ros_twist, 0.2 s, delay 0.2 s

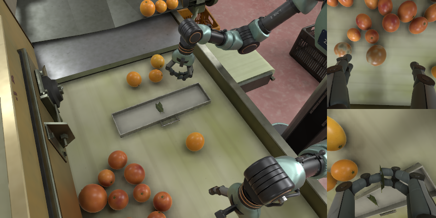R 547 -347 45, 14 -3 -99, -79 60 -14, 0, tips 0 -8 128, 12 5 130, -12 5 130. L 702 237 156, 16 0 -99, 0 -100 0, 126, tips 0 75 145, 12 -74 147, -12 -74 147. Camera 923 312 874, -24 -52 -82, -91 42 0

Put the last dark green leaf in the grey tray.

right_twist: {linear: {x: 0.140, y: 0.105, z: -0.016}, angular: {x: 0.01, y: 0.16, z: 0.30}}
right_gripper: {position: 0.000}
right_thumb: {thumb_x: 0.000, thumb_y: 0.000, thumb_z: 0.000}
right_index: {index_x: 0.000, index_y: 0.000, index_z: 0.000}
right_middle: {middle_x: 0.000, middle_y: 0.000, middle_z: 0.000}
left_twist: {linear: {x: 0.000, y: 0.000, z: 0.000}, angular: {x: 0.00, y: 0.00, z: 0.00}}
left_gripper: {position: 0.126}
left_thumb: {thumb_x: 0.000, thumb_y: 0.000, thumb_z: 0.000}
left_index: {index_x: 0.000, index_y: 0.000, index_z: 0.000}
left_middle: {middle_x: 0.000, middle_y: 0.000, middle_z: 0.000}
